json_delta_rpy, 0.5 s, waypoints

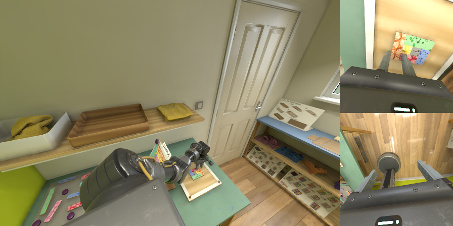R 458 -279 454, 0 0 -100, 0 -100 0, 110. L 584 482 51, 0 0 -100, -100 8 0, 31. Base. Head 61 28. Camera 95 80 851, 43 77 -47, 87 -49 0

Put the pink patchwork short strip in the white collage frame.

{"right": {"position": {"x": -0.5, "y": -0.5, "z": 0.1}, "rotation": {"roll": 0.0, "pitch": -0.1, "yaw": 0.0}}, "left": {"position": {"x": -127.2, "y": -141.0, "z": 16.8}, "rotation": {"roll": -0.1, "pitch": -0.2, "yaw": 9.8}, "grip": 0.31}, "base": {"forward": 0.2, "left": 0.0, "turn_left": 0.0}, "head": {"pan": -0.1, "tilt": 0.1}}
